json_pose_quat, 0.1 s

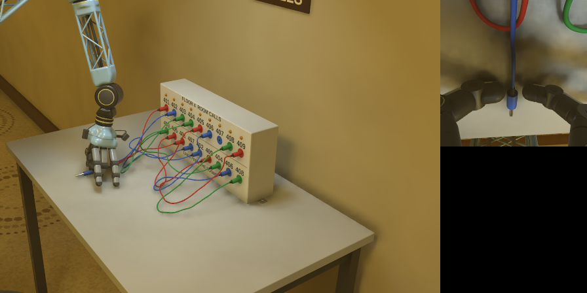R 468 42 5, -27 -9 -96, 10 -99 6, 20, tips 0 -22 157, 30 124 157, 0 21 160, -30 125 157. Base. Camera 136 -1589 888, 40 81 -43, 90 -43 3
{"arm": {"position": [0.468, 0.042, 0.005], "rotation": [0.036, 0.988, 0.047, -0.141], "gripper": 0.020, "thumb": [0.000, -0.022, 0.157], "index": [0.030, 0.124, 0.157], "middle": [0.000, 0.021, 0.160], "ring": [-0.030, 0.125, 0.157]}, "base": [0.000, 0.000, 0.000]}

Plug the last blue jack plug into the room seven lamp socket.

{"arm": {"position": [0.468, 0.041, 0.001], "rotation": [0.037, 0.988, 0.047, -0.140], "gripper": 0.021, "thumb": [0.000, -0.023, 0.158]}}
